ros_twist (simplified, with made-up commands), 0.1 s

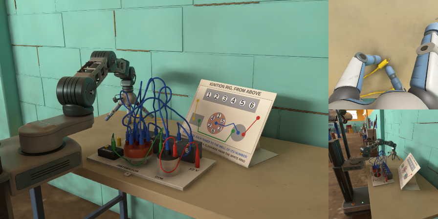R 699 236 6, 0 0 -100, 69 73 0, 25, tips 0 -22 157, 124 0 138, 0 22 157, -124 0 138. Base. Camera -454 -994 529, 73 62 -27, 64 -77 -2

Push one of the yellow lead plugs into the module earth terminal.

twist: {linear: {x: 0.000, y: 0.000, z: 0.000}, angular: {x: 0.00, y: 0.00, z: 0.00}}
gripper: {position: 0.016}
thumb: {thumb_x: 0.000, thumb_y: 0.000, thumb_z: 0.000}
index: {index_x: 0.000, index_y: 0.000, index_z: 0.000}
middle: {middle_x: 0.000, middle_y: 0.000, middle_z: 0.000}
ring: {ring_x: 0.000, ring_y: 0.000, ring_z: 0.000}
cmd_vel: {linear: {x: 0.000, y: 0.000}, angular: {z: 0.00}}
